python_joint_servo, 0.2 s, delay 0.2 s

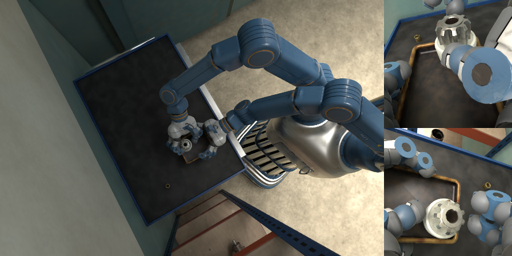R joints 39 28 -2 96 40 59 -60, 469 -364 111, 39 64 -66, 92 -25 30, 45, tips 0 -35 108, 15 32 109, -16 33 110. L joints -79 78 -23 88 78 -37 50, 431 -339 69, 88 -25 -41, -33 -93 -13, 86, tips 0 55 116, 15 -49 118, -15 -58 117. Torso joints 261. Camera 529 -286 1087, -12 -11 -99, -69 73 1
right.servo_j([0.678, 0.494, -0.036, 1.677, 0.701, 1.028, -1.043])
right.gripper.move(0.045)
right.move_thumb(0.000, -0.035, 0.108)
right.move_index(0.015, 0.032, 0.109)
right.move_middle(-0.016, 0.033, 0.110)
left.servo_j([-1.386, 1.359, -0.395, 1.538, 1.357, -0.639, 0.867])
left.gripper.move(0.086)
left.move_thumb(0.000, 0.055, 0.116)
left.move_index(0.015, -0.049, 0.118)
left.move_middle(-0.015, -0.058, 0.117)
torso.move(0.261)

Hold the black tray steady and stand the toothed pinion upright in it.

right.servo_j([0.682, 0.483, -0.040, 1.671, 0.695, 1.046, -1.036])
right.move_index(0.015, 0.033, 0.110)
left.servo_j([-1.389, 1.363, -0.397, 1.542, 1.344, -0.645, 0.893])
left.gripper.move(0.072)
left.move_thumb(0.000, 0.050, 0.116)
left.move_index(0.015, -0.050, 0.117)
left.move_middle(-0.014, -0.049, 0.118)
